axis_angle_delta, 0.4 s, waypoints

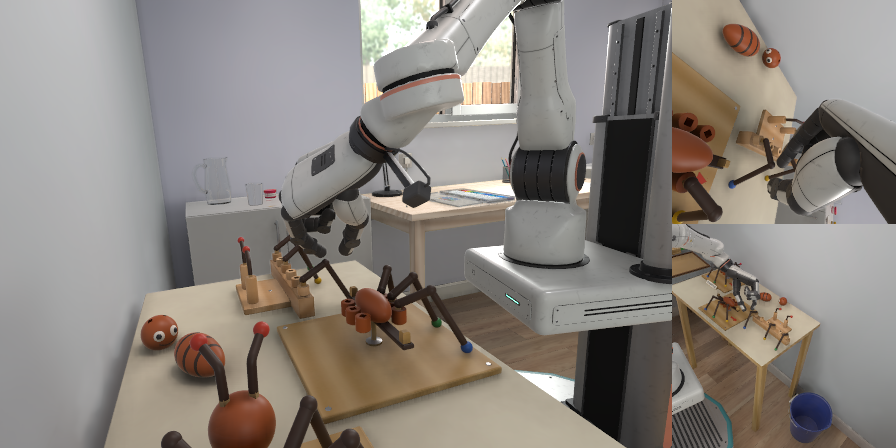R 518 147 822, -18 -60 -78, 97 -21 -6, 7, tips 21 46 176, 22 86 178, 9 62 106, -14 57 94, -30 55 85. Base. Camera 582 763 992, -12 -97 -21, -99 13 -5

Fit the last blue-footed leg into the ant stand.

position: 0.9 0.2 0.2; rotation: 0.41 -0.39 -0.82 24.9; gripper: 0.7; thumb: 0.0 0.0 0.0; index: 0.0 0.1 0.0; middle: 0.0 0.0 0.0; ring: 0.0 0.1 0.0; little: 0.0 0.0 0.0
